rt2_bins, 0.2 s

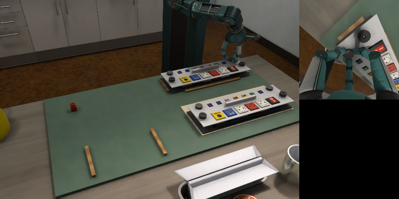R -27 352 813, 0 1 -100, 99 -14 -1, 25, tips 0 -21 152, 18 10 153, -18 10 152. Base. Camera 1134 798 1457, -61 -51 -61, -64 77 -1

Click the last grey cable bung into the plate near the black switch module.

0 128 128 134 127 127 128 210 128 127 128 129 129 128 127 129 128 128 128 128
